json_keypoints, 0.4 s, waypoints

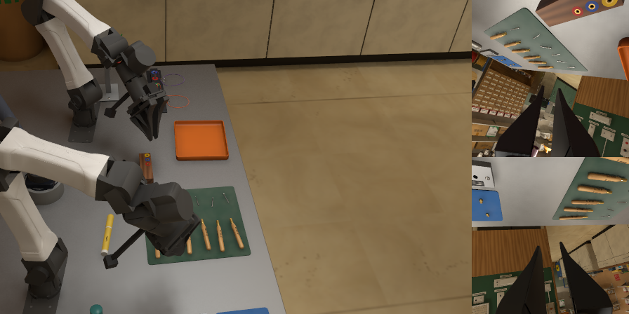R 349 -312 162, 53 37 -76, -55 84 3, 24. L 274 94 124, 51 -61 -61, 65 73 -19, 16. Camera 363 -1108 1133, 8 74 -66, 100 -4 8
{"right": {"points": [285.3, -357.4, 252.7, 361.2, -330.8, 161.0, 337.3, -294.1, 162.3]}, "left": {"points": [212.8, 167.8, 197.2, 285.6, 107.7, 120.9, 261.8, 81.0, 127.9]}}

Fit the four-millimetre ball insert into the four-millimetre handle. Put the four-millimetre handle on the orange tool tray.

{"right": {"points": [385.3, -306.0, 241.3, 444.3, -258.3, 145.8, 406.6, -236.2, 143.6]}, "left": {"points": [248.4, 66.4, 184.4, 298.3, 1.6, 94.7, 266.3, -15.8, 96.9]}}
